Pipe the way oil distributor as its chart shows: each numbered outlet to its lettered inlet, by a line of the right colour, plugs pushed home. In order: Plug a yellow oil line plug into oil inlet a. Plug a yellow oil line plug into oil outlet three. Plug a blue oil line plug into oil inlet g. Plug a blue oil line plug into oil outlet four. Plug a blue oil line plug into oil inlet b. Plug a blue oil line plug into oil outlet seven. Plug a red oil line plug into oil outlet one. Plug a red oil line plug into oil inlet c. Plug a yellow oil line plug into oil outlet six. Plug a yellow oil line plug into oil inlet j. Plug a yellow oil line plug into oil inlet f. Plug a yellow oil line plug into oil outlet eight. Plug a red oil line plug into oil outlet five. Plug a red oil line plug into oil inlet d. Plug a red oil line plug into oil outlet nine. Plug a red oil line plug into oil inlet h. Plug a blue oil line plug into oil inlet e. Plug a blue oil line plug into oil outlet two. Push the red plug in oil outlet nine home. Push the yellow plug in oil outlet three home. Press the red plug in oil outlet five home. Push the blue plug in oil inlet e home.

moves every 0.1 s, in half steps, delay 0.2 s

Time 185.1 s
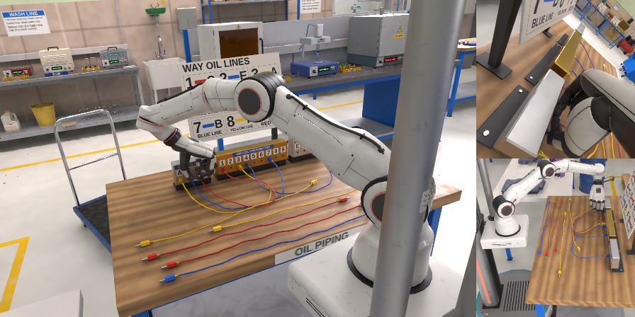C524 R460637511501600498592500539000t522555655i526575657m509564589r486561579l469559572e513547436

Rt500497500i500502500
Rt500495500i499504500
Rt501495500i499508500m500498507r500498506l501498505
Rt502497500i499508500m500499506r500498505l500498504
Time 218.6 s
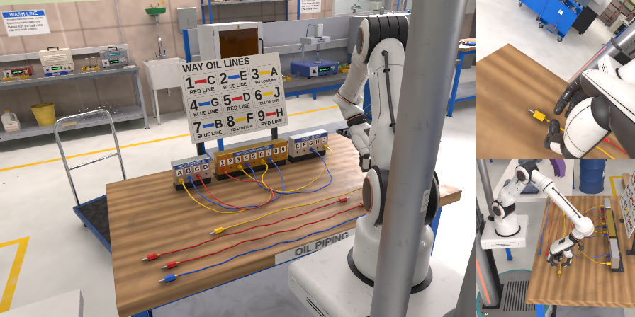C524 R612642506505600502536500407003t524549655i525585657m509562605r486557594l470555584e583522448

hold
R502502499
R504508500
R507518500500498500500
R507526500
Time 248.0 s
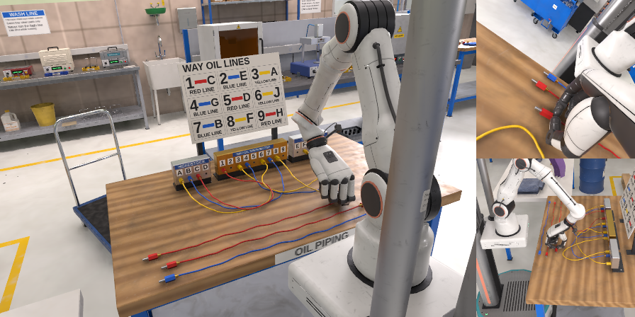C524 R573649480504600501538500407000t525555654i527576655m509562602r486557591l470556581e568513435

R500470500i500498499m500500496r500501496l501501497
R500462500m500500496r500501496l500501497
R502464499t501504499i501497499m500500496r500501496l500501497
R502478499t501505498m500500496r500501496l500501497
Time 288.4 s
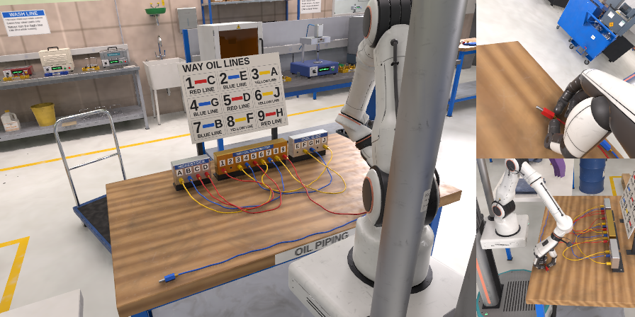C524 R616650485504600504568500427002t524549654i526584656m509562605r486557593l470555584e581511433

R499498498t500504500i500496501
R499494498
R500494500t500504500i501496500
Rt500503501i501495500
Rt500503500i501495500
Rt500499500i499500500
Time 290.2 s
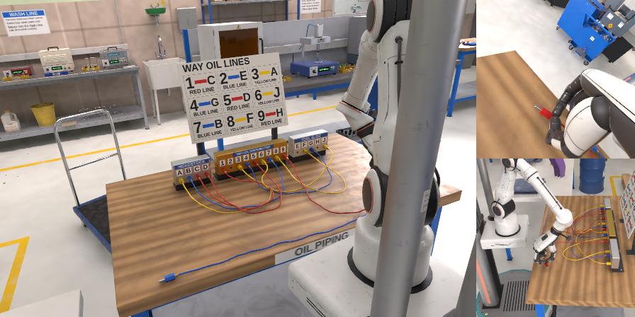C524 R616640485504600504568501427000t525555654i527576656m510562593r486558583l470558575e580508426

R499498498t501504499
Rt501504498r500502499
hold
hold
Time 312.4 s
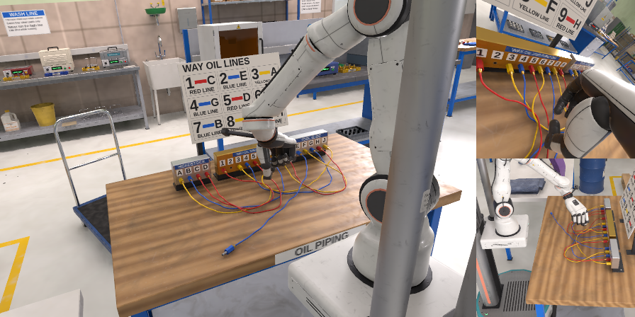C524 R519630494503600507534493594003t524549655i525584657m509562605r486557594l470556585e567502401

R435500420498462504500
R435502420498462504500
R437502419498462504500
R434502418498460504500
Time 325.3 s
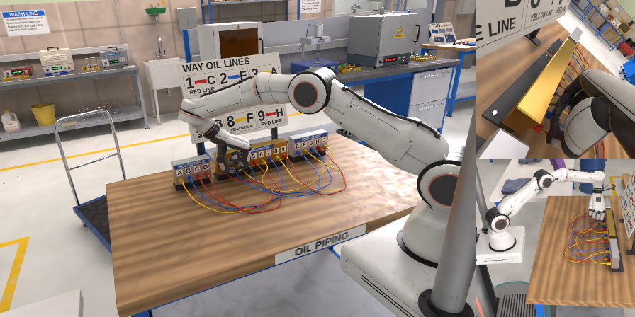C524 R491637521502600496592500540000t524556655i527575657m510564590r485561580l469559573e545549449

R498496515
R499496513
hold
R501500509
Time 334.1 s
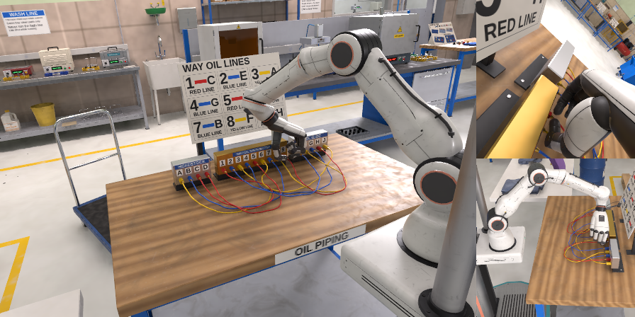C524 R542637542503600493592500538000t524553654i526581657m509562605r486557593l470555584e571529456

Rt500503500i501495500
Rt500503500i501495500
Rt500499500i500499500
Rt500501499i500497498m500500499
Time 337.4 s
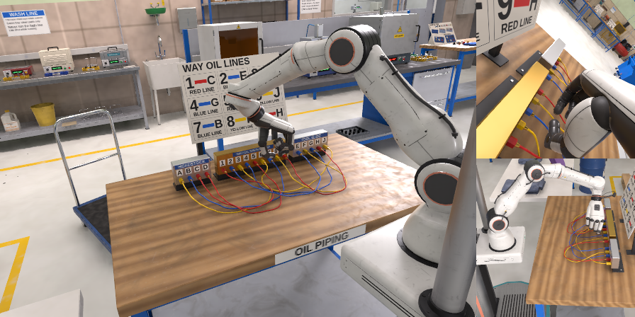C524 R525628528505600495592498538002t524549655i525584657m509560603r486557592l470555583e564528449

R406504467501500497500m500501501
R418506476
R440508488
R466508502
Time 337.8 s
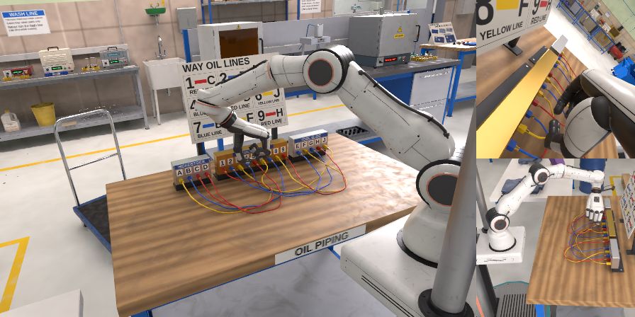C524 R504629521508600495592494538002t524549655i525584657m509562605r486557594l470555584e552539448

R486506509
R496504505
hold
R502498499
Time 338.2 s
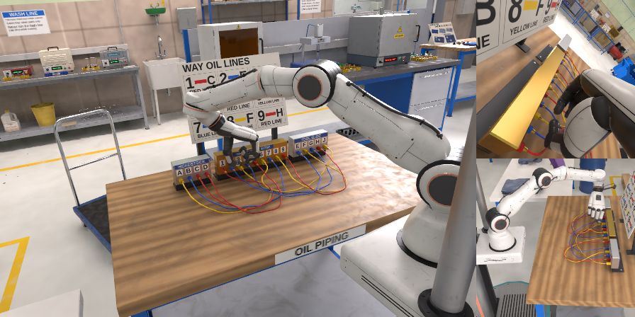C524 R499631522508600495592495538002t524549655i525584657m509562605r486557594l470555584e548545449

R502498499500500500500
hold
hold
R504504502
R500510504
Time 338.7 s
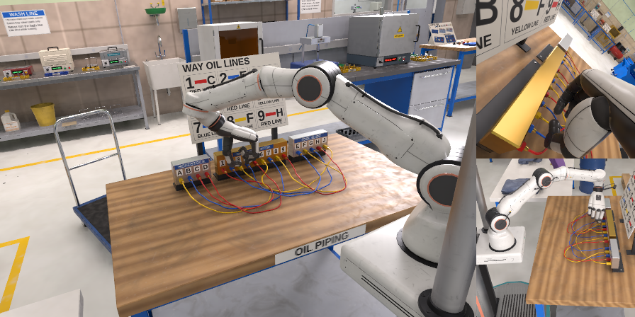C524 R499631521508600495592495538002t524549655i525584657m509562605r486557594l470555584e548545450

R499518506
R498522508
R500520507
R500514507
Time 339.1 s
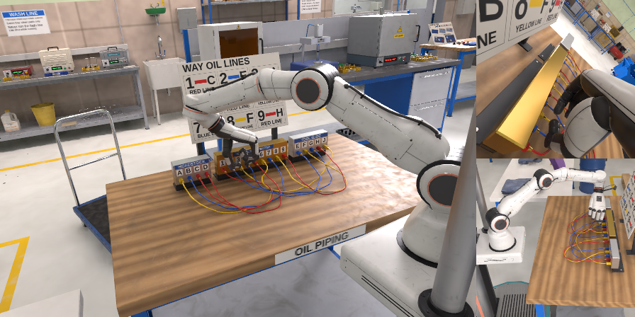C524 R498634523508600495592495538002t524549655i525584657m509562605r486557594l470555584e547548451

R500506504
hold
hold
hold
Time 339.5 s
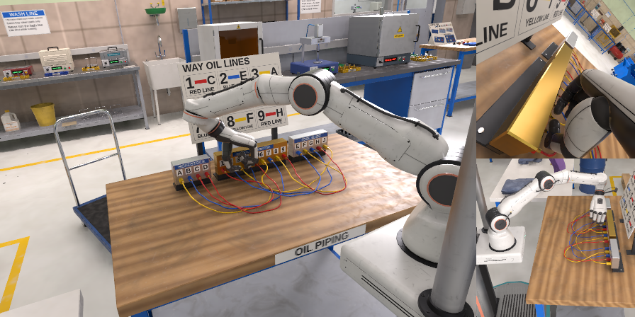C524 R498637524508600495592495538002t524549655i525584657m509562605r486557594l470555584e546550452

Rt500505500i501494500
hold
Ri501494500
Rt500503500i500494500
Rt500503500i500494500
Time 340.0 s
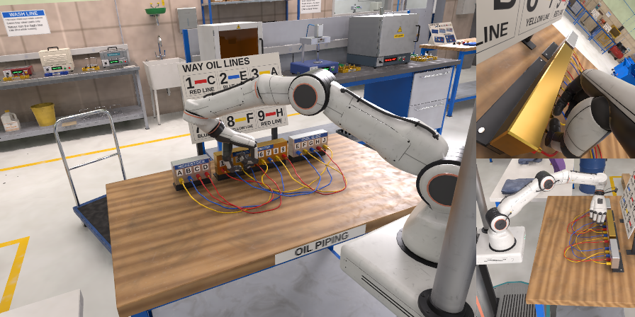C524 R498637524508600495592495538000t524554655i526579657m509562605r486557594l470555584e546550452

Rt500504500i500496500
Rt500500499i500498499
Rt500502498i501496497m500500499r499500499
Rt501504497i502494496m500500496r500500496l501501497
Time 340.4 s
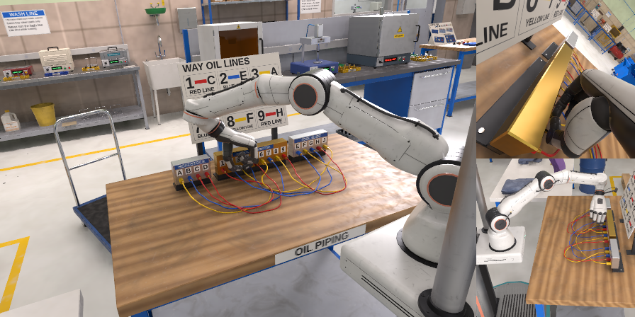C524 R498637524508600495592495538000t524556655i526575658m509562605r486557594l470555584e546550452

Rt501507496i502491495m500500495l501501496
Rm500500495r500500496
Rt501508496i501490494m500500495r500500496l501501496
R501498502m500500496r500500496
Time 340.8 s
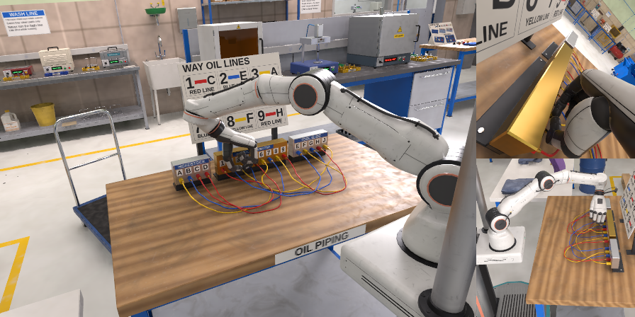C524 R498637524508600495592495538000t525556654i527575658m509562601r486557590l470556581e546550452

R499498506m500500496r500501496l500501497
R499498510m500500496r500501496l500501497
R499498513
R499498513m500500496r499501496l500501497
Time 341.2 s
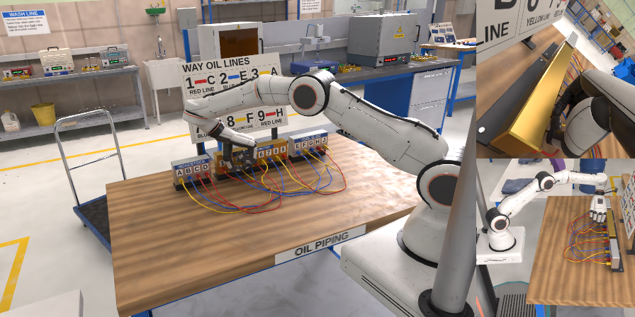C524 R498637524508600494592495538000t524556654i526575658m509562595r486557586l470557577e546551452

hold
Rm500501497r499501497l500501498
R500498507
Rm500502498r500502499l500501499
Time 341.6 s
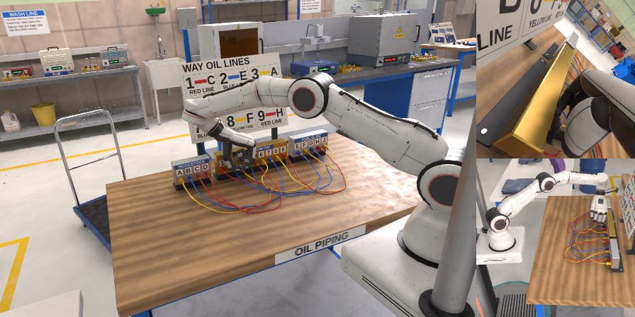C524 R497637525508600495592495538000t523556654i526576658m509562590r486558581l469559573e546552452

hold
R502498506t502504498i501495497m500501500r500501500
R503498501t500501500i500499500m500499501r500499500l500499500
R504498500t500499500i500501500
Rt500498500i500502500
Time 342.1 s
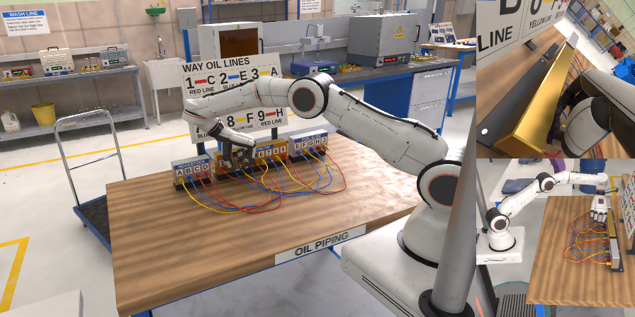C524 R497637525508600495592495538000t523556654i526576658m509564589r486559580l469560573e546552452

R503498498t500497500i500503500
R504498495t500496500i500503500
R507494489t501494500i499508499m500499506r500500504l501498504
R512488478t501496500i499506499m500499508r500499505
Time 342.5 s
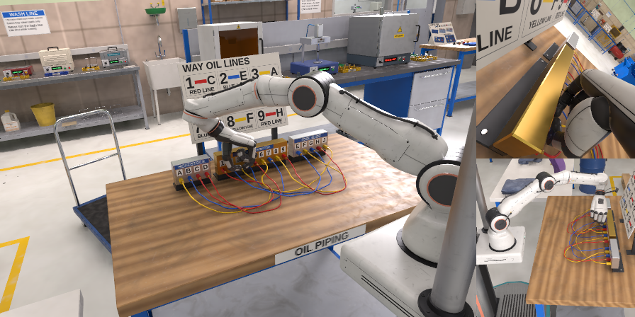C524 R497637525508600495592495538000t523553654i526579658m509563590r486559580l468559573e546551452

R516470466t501498500i499503499m500500509l502497505
R522448456m500500504r500499508l501499506
R520440457m499500503
R515452467m499500503r500500506l500500505
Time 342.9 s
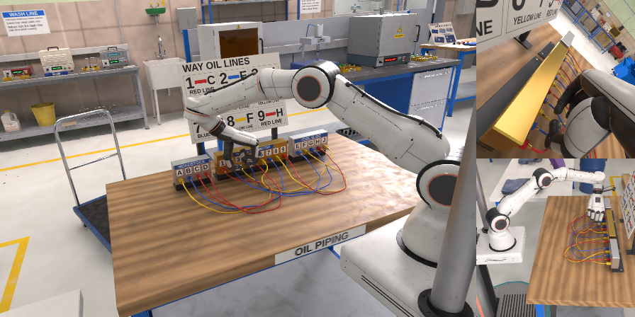C524 R500631518507600495592495538003t524549654i525585657m509562599r486557587l470556579e550541447

R510474482r500500503
Rm500500503
Rm500500503l501500501
Rm500500503
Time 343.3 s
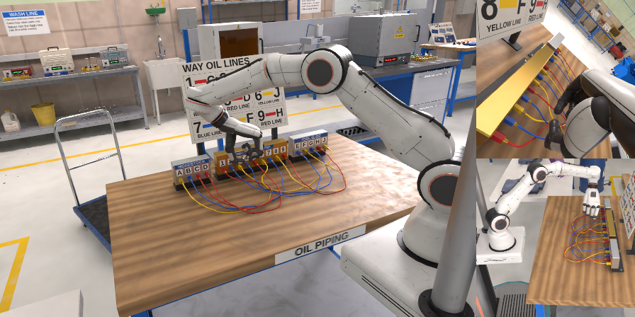C524 R502625514507600495592495538003t524549654i525585657m509562602r486557593l470556584e552536444

Rm500500503
R498492494500498500500t500494500i499505499
R490486485501496502500t500488501i499511499
R474476469502492503500t499485501i498515499
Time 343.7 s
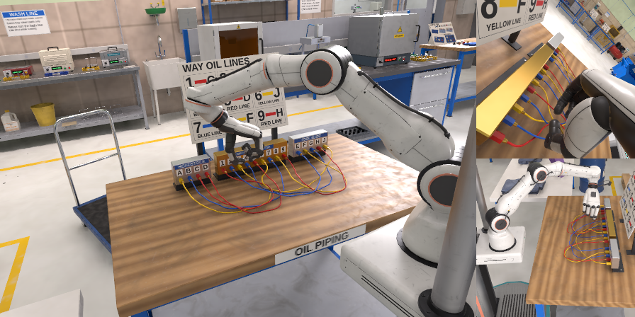C524 R502624513508600495592495539004t524548654i525586657m509561605r486557593l470556584e552536444

R457462451502486503500t497483509i497516509
R444452438503482505500t497488510i498508508
R440448434504480507500t497494507i499504507
R440448434503480508500t499498503i499502503
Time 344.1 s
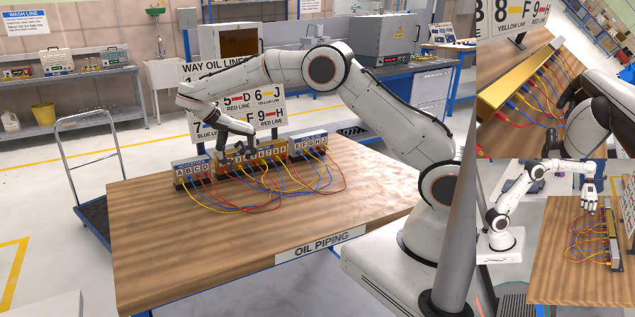C524 R492617504505600497588497548033t522528662i522605664m509561606r486557593l470556584e551532437

R442450435502482506500
R453460447502486506500
R469472465500490504500t501499501
R487486482499494503500t501499500
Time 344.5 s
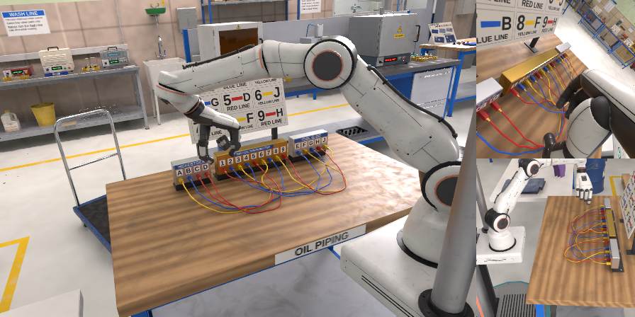C524 R479607490501600500581499559036t521526665i521607667m509561606r486557593l470556584e550529429

R496494493
hold
hold
hold
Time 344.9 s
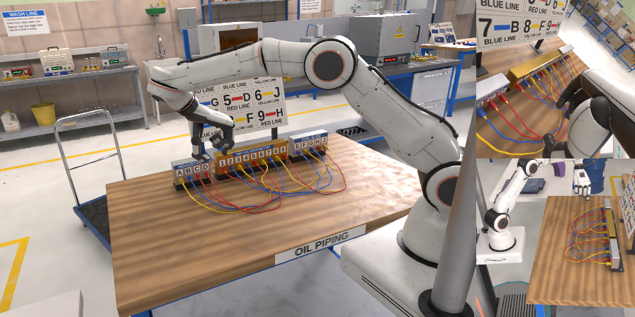C524 R476605488500600500579500561037t522526665i521607667m509561606r486557593l470556584e550529428

R509504506500502500500t501506491i502495490
R518512517499504498500t502512489i503489490
R529524534499508498500t502512491i502489492
R539534551498512497500t501509497i501490498
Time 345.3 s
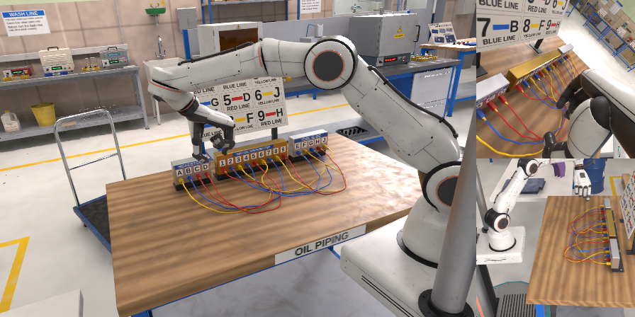C524 R478607490501600500580500560028t523532658i523600658m509561606r486557593l470556584e550530429

R549544566497516495500i502489500
R554552575498518494500i501490500
R555556576498518494500t501503500i501495500
R553554573498518497500t501508500i500497500
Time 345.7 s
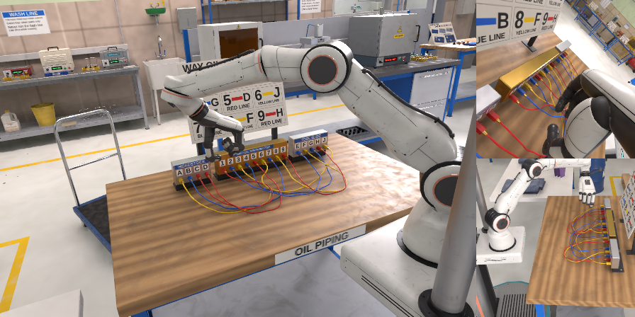C524 R488616504504600498586497550012t524541655i525587657m509561605r486557593l470556584e549534437

R547550567498516497500t500499499i500498499
R537542559500514496500t500501498i501494498m500500497r500501498l500500498
R524530542501508497500t500502500i500499500m500501500r500500501l500500501
R512518523t500505501r500500501l500500501
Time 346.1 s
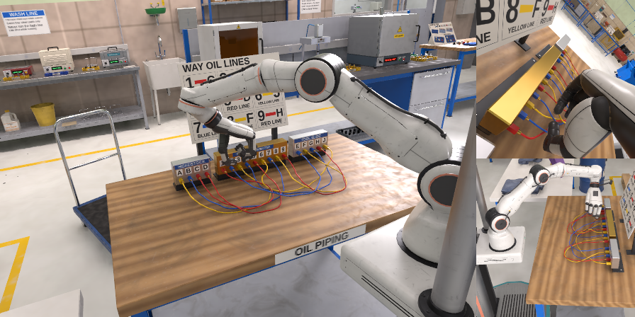C524 R498628518507600495592495539008t524543654i526584656m509561605r486557593l470556584e548543448

R506506510t500505501
Rt500502499i500497499m500500499r500500499l500500499
Rt500501500i500500499m500500501r499500500l501500500
Ri500501500m500500501l501500500
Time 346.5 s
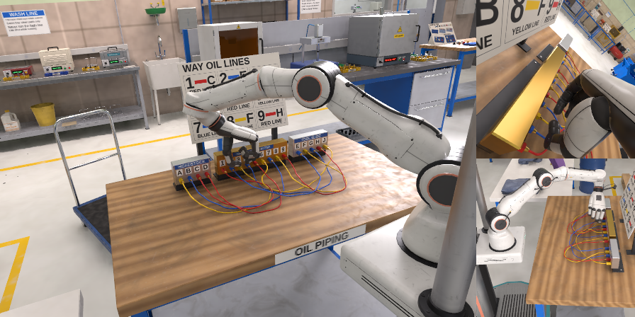C524 R499631522508600495592495538003t524549655i526584657m509562605r486557594l470556585e548545450

Ri500501500l500500501
R501504502
R500512504
R499520506
R499522506
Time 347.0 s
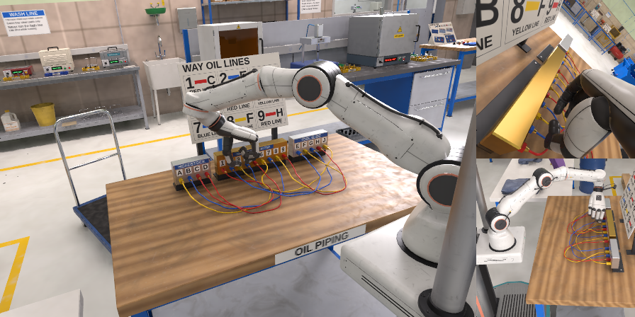C524 R499632522508600495592495538003t524549655i526584656m509562606r485557594l469556585e548546450

R500518507
R500512507
R500506504
hold
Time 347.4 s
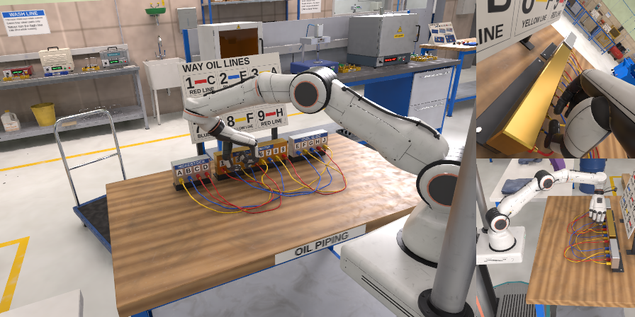C524 R498636524508600495592495538003t524549655i526584656m509562606r485557594l469556585e546550451

hold
R502498499t500501500
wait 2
Rt500503500i500498501
Rt500505500i500496501
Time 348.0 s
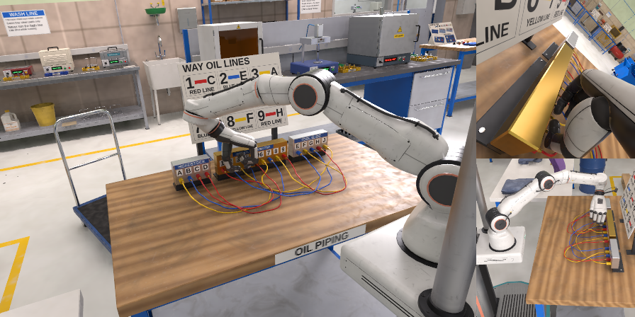C524 R498637524508600495592495538002t524550655i526584656m509562606r485557594l469556585e546550452

Ri500495500
Rt500504500i500494500
Rt500503500i501494500
Rt500503500i501494500
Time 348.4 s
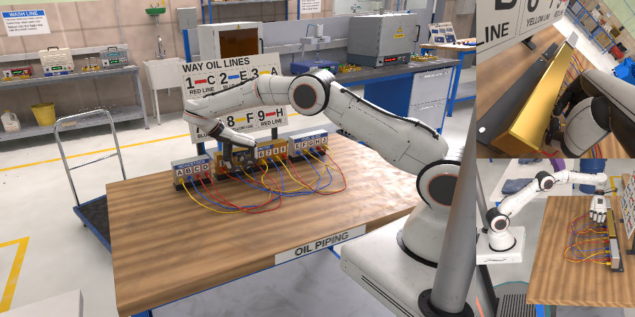C524 R498637524508600495592495538000t524555655i526579657m509562605r485557594l469556585e546550452

Rt500504500
Rt500501499i500498498m500500499l501500499
Rt501503498i501496497m500500497r500500497l501500497
Rt501503497m500500495r501500496l501500496
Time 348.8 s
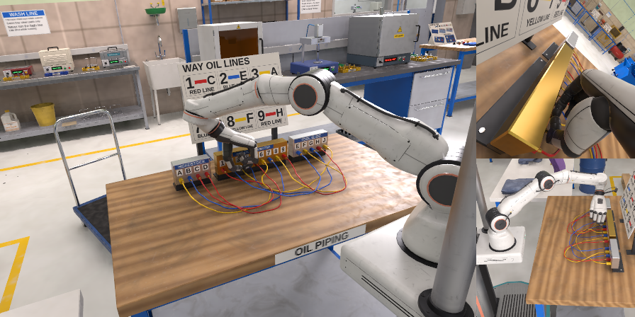C524 R498637524508600495592495538000t524557655i526576658m509562605r485557594l470556585e546550452

R503498501t501505497i501494497r500500496
R500498504i501493497m500500495r500500496l501501496
R499498510t501506497m500500496r500500496
R499498513t501507497i501492496m500500496r500501496l500501497
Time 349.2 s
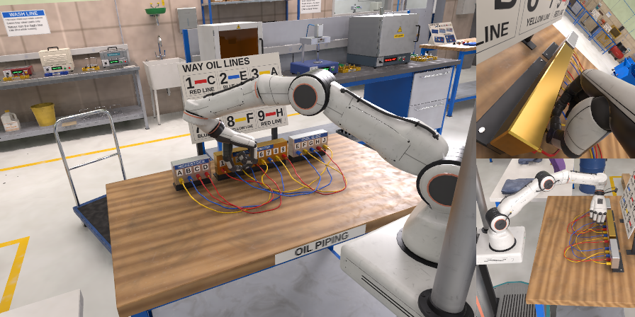C524 R498637524508600495592495538000t524557655i527575657m509562600r486557589l470556580e546551452

R499498513m500500496r500501496l500501497
R500498512t502508496i502491495m500500496l500501497
R500496512t502509495i502490494m500500496r500501497l500501497
hold
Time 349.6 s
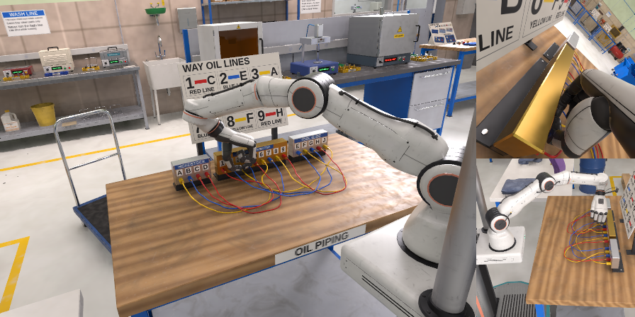C524 R497637526508600495592495538000t523556655i526576658m509562594r486557584l469558576e546553453

R498496508t503510495m500501497r500501497l500501498
hold
R497498507m500501498r499502498l500501498
R500500507
